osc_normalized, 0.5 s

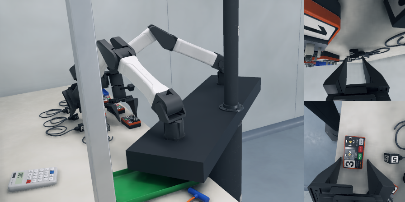R 402 13 27, -22 17 -96, 60 80 0, 75. L 648 49 38, 72 -26 -64, 34 94 0, 45. Camera -363 1256 588, 43 -84 -32, -90 -43 -7

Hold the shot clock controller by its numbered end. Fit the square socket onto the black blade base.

[-0.016, -0.002, -0.019, 0.003, 0.018, 0.010, -1.00, 0.014, -0.003, -0.042, 0.007, -0.004, -0.006, -0.20]
